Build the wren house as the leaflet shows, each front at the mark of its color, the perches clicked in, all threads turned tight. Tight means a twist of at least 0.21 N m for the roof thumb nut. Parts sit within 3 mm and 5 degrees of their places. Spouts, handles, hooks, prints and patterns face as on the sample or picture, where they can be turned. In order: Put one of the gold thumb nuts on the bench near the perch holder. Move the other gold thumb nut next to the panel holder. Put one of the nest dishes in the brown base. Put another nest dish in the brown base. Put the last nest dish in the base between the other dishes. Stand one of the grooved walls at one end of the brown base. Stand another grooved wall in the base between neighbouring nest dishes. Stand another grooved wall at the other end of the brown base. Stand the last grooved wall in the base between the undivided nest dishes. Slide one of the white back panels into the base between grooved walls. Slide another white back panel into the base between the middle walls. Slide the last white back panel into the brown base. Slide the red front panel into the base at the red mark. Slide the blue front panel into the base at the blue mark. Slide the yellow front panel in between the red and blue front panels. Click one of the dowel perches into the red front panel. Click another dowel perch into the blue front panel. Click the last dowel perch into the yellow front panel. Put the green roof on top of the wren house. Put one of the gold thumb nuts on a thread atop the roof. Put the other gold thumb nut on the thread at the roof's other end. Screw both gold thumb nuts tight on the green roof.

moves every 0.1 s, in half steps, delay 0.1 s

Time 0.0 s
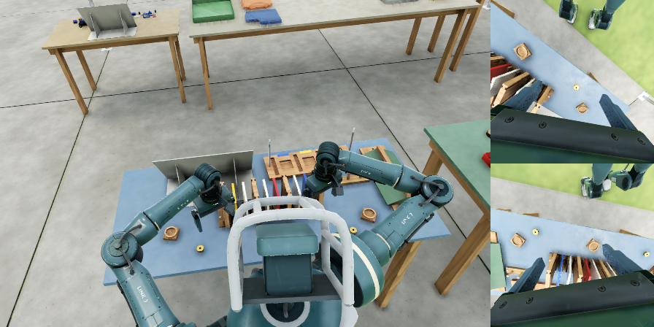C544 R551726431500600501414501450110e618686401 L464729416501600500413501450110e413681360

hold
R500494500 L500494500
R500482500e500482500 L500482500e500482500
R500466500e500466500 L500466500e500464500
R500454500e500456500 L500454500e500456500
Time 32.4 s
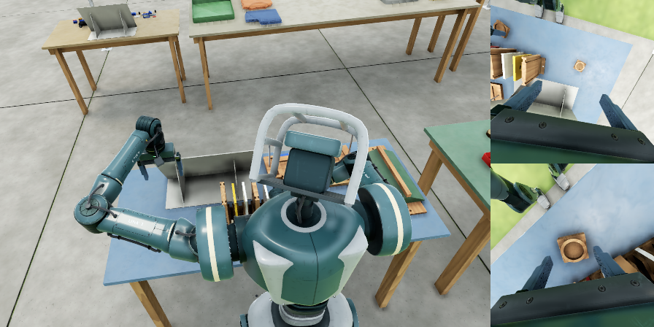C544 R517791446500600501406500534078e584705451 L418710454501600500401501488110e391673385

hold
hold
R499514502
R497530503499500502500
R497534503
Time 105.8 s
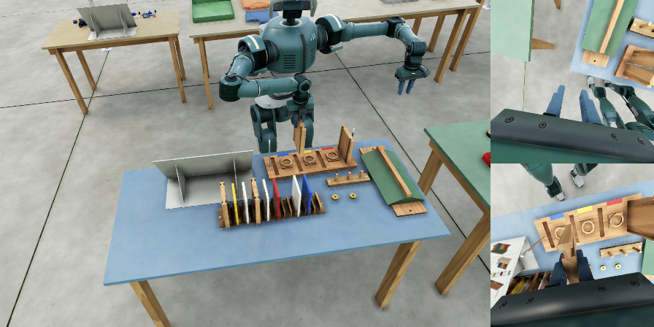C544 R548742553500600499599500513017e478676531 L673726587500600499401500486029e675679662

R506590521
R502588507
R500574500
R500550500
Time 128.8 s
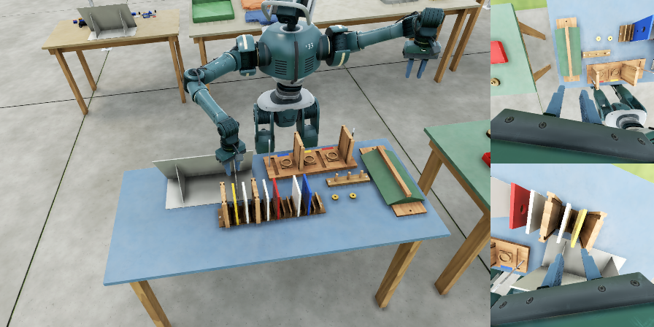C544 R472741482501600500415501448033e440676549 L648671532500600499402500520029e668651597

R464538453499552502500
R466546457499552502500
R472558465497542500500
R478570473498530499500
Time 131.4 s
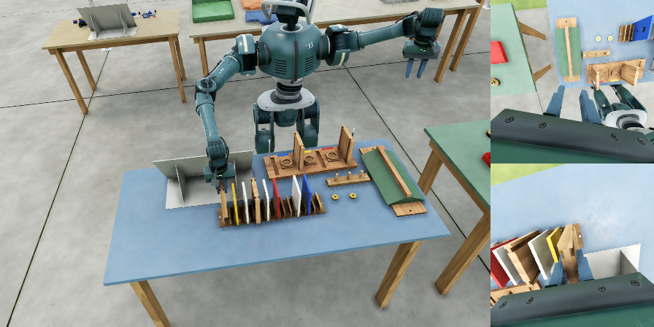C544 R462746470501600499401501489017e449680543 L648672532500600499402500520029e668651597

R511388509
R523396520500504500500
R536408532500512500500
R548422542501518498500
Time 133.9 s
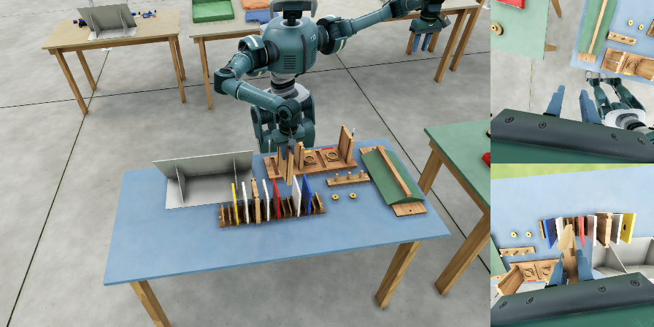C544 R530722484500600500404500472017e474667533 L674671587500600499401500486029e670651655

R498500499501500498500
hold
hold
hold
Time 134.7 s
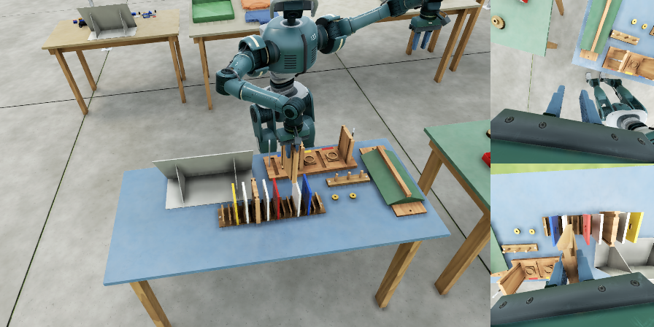C544 R531722488501600500404501472017e471667534 L674672588500600499401500485029e670651656

R481498606500508500500
R481498619500510500500
R480498623503510500500
R479498620503508500500e448500532
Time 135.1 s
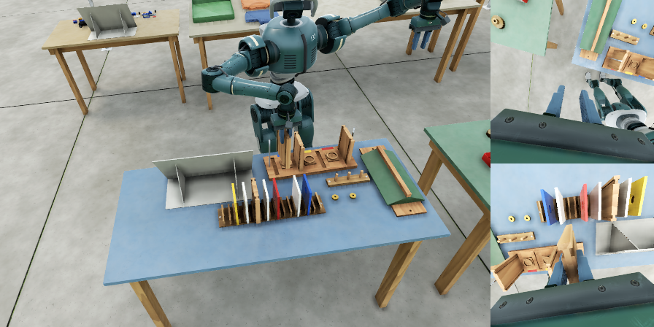C544 R526722513501600499402501479017e456668540 L674671588500600499401500485029e670651656

R478500622503510500500e454502531
R481508616503510500500e459506528
R482522602502508501500
R487554569502506501500
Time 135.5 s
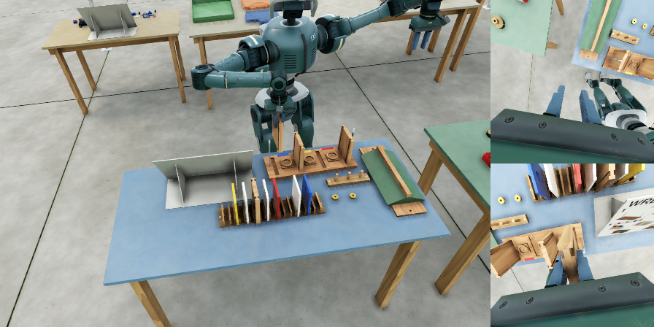C544 R522724538501600499401501485017e447669546 L674671589500600499401500485029e670651656

R494590534
R499610513
R500618503e512532486
R500610500e516528485
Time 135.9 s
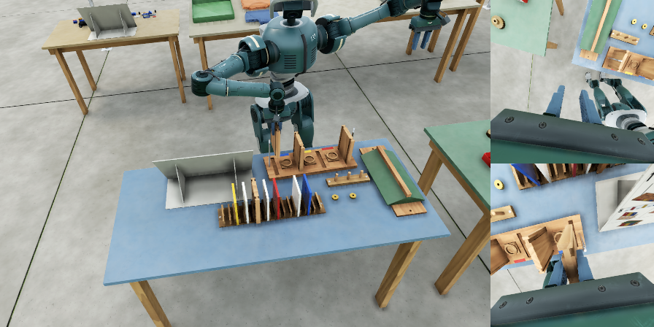C544 R521747542500600500401500487017e448676545 L674671588500600499401500485029e670651656

R499596502e519528485
R500570500
R500546500
R500522500
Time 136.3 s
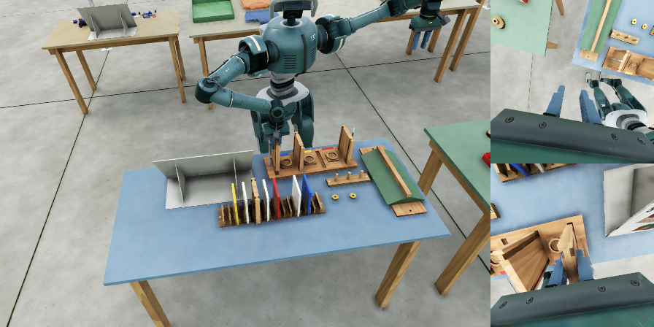C544 R521764542500600500401500487017e452682542 L674671588500600499401500485029e670651656

R500508500
hold
R500500500
hold
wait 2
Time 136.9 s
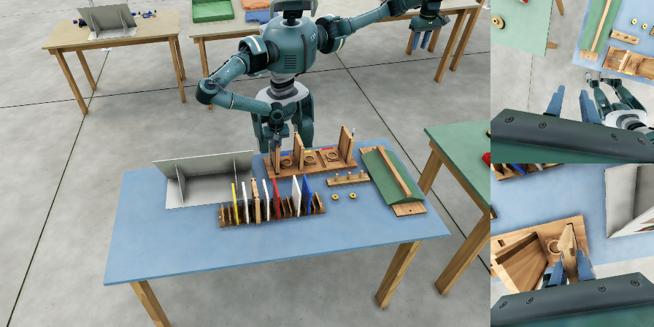C544 R521765542500600500401500487017e452682542 L674671588500600499401500485029e670651656

R500502500
R498504499
R497506497
R497506497
R498506499
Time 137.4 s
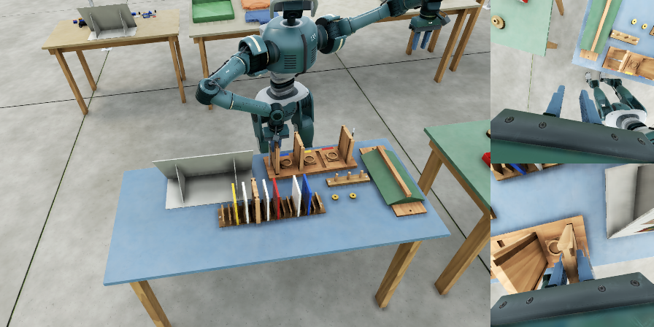C544 R521766541500600500401500487017e452683542 L674671588500600499401500485029e670651656

R500508500
R502508501
R500508500
R500508500
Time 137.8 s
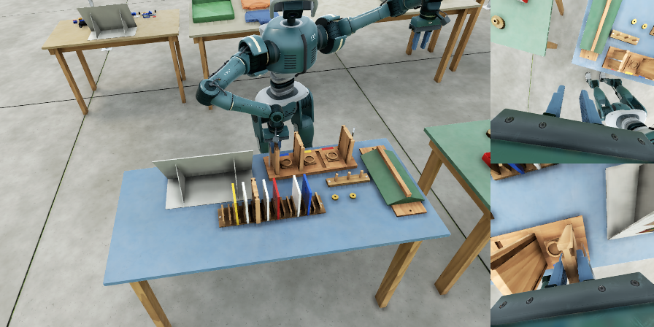C544 R521768541500600500401500487017e452683542 L674671588500600499401500485029e670651656

R500508500
R500506500
hold
hold
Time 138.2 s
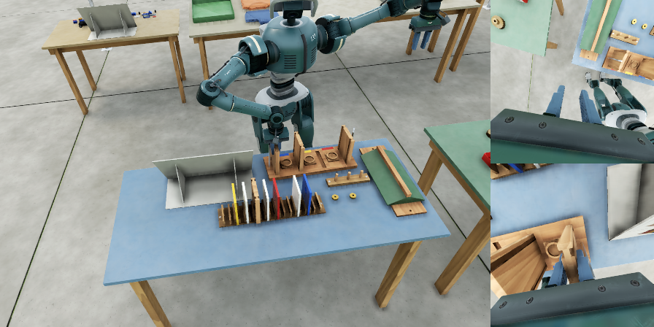C544 R521770541500600500401500487017e453684541 L674671588500600499401500485029e670651656

hold
R500500500500500500512
hold
hold
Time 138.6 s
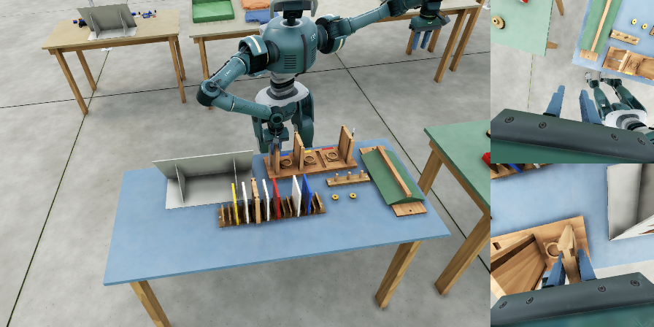C544 R521770541500600500401500487029e453684541 L674671588500600499401500485029e670651656

hold
R500488500
R500470500
R500442497
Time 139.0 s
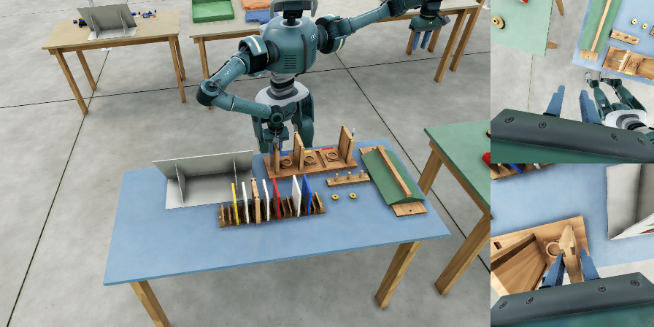C544 R521767541500600500401500487029e452683542 L674671588500600499401500485029e670651656

R498416493
R490418472500500500504e479466518
R478444440e479474518
R466472411
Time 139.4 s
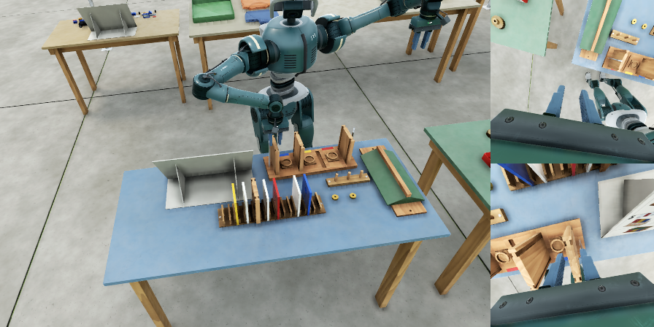C544 R519751535501600500401501487033e447677546 L674671589500600499401500485029e670651656

R461490393500502500500
R459498386
R457500388
R459500386499502502500
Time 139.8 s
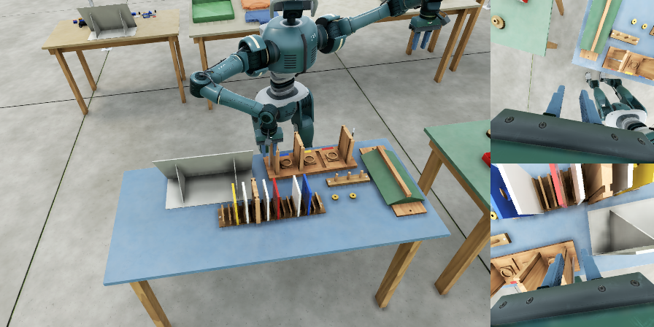C544 R509749511501600500401501488033e446677547 L674671588500600499401500485029e670651656

R457502385
R459502386
R459500386
R464514399
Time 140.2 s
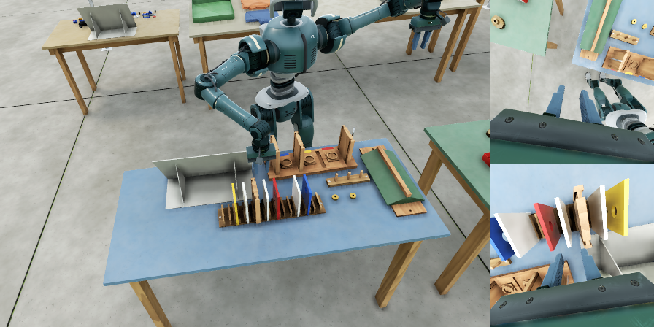C544 R500749486501600500401501489033e453678541 L674671588500600499401500485029e670651656

R469536420e549510471
R481562446499502502500
R493580475
R500580494
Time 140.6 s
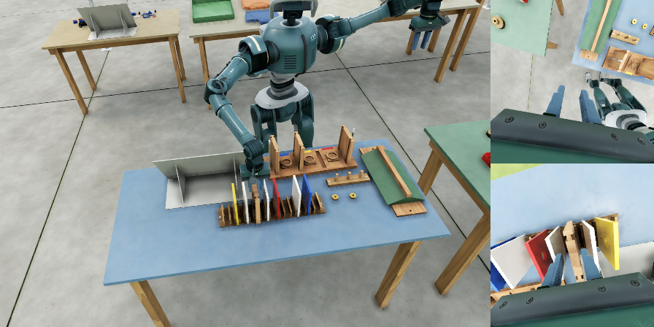C544 R496761474501600501401501490033e462682536 L674671588500600499401500485029e670651656

R500558500
R500534500
R502516501
R502506501
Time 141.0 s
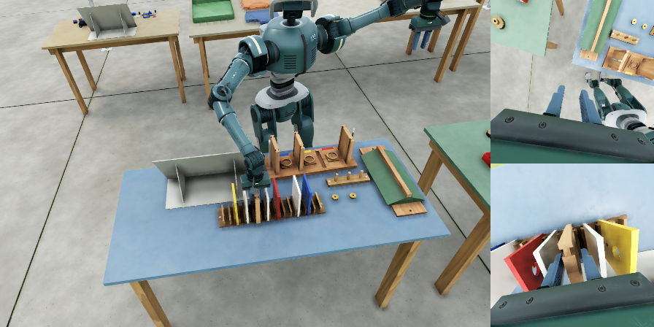C544 R496770473501600500401501490033e465686535 L674671588500600499401500485029e670651656

hold
hold
hold
R500500500500500500466
hold
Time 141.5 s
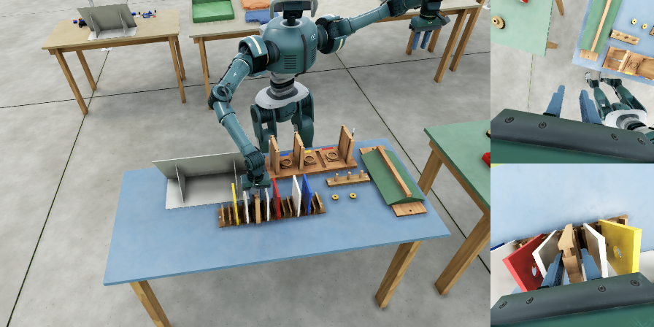C544 R496770474501600500401500490030e464687535 L674671588500600499401500485029e670651656

hold
hold
hold
hold
R500490500
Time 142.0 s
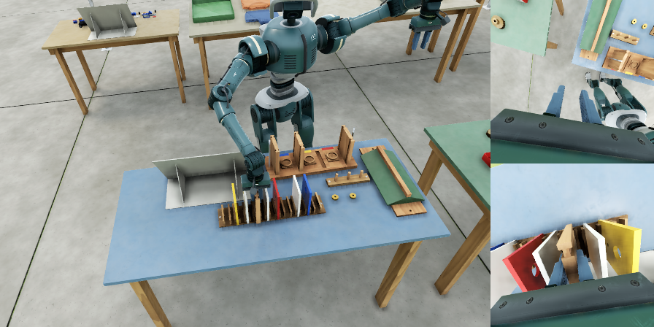C544 R496770474500600500401500490018e464687535 L674671588500600499401500485029e670651656

R500472500
R500440500
R500408500
R500388500
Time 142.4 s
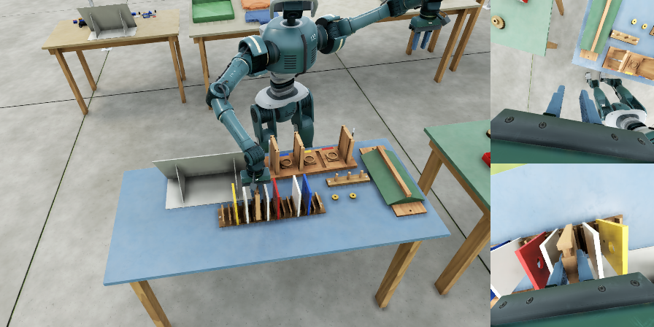C544 R496758474501600500401500490017e461681536 L674671588500600499401500485029e670651656

R500382500
R503388503
R509394508
R527416524e493466508
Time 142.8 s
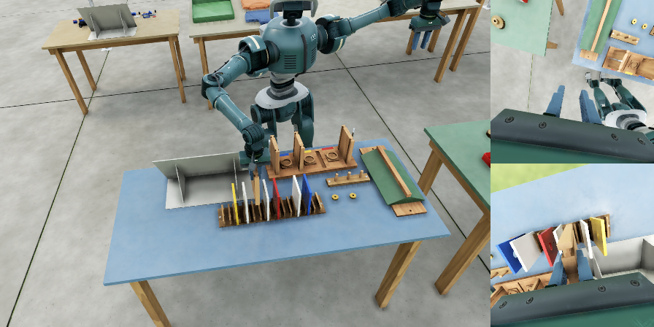C544 R497733475501600500401501490017e458673539 L674671588500600499401500485029e670651656

R553448546e493474508
R571476565e496484505
R581490574501498498500e503488500
R586494578
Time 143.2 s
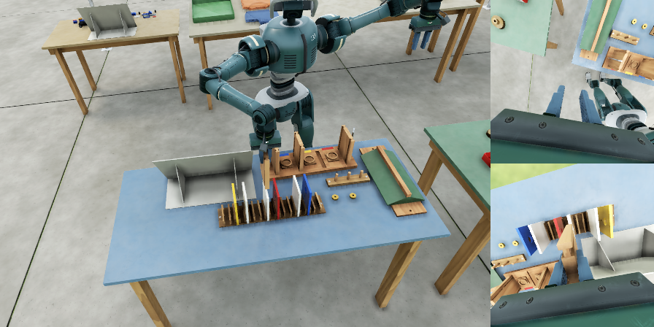C544 R511726488501600500401501489017e457669540 L674671588500600499401500485029e670651656

R587494579
R590494579
R589496578
R589496581500498500500
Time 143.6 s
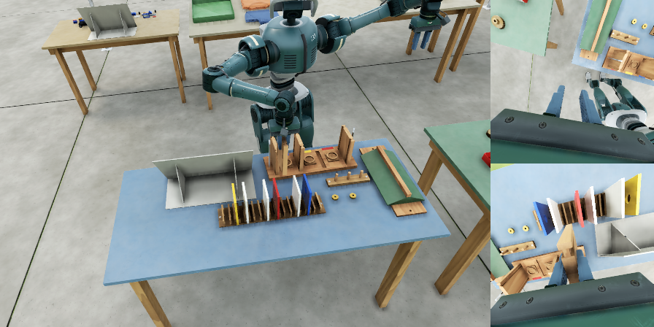C544 R530725505501600500401501489017e462667537 L674671588500600499401500485029e670651656

R587494579e550478483
R587494579
R587494579
R587494579503498500500
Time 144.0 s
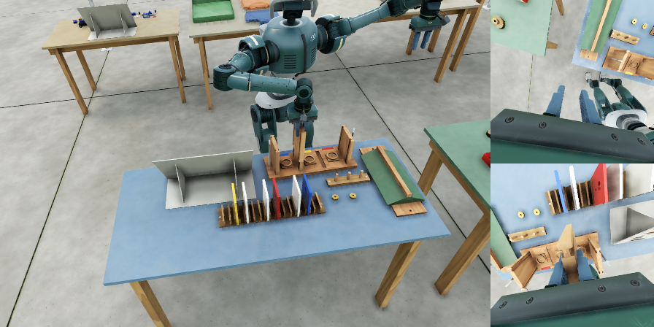C544 R549724523500600499401500488017e476663533 L674671588500600499401500485029e670651656

R586494578
R586494578
R587494579e592480498
R581502571e588484503
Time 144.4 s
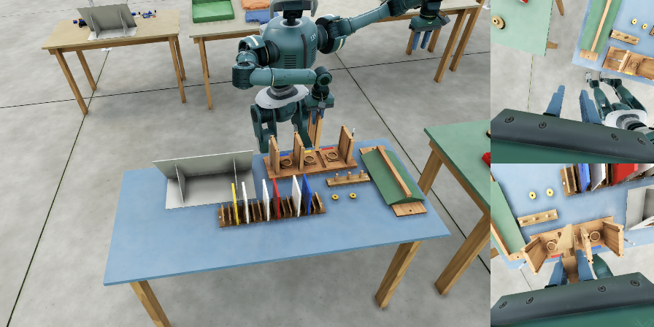C544 R568722540500600500401500487017e495659531 L674671588500600499401500485029e670651656

R569518564
R550548546
R524582521
R509606505
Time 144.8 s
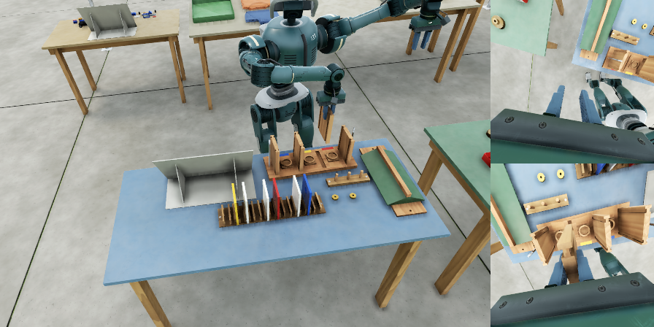C544 R580733550500600500401500487017e509663531 L674671589500600499401500485029e670651656

R500614500
R499608502
R499598502
R498574499e513534501
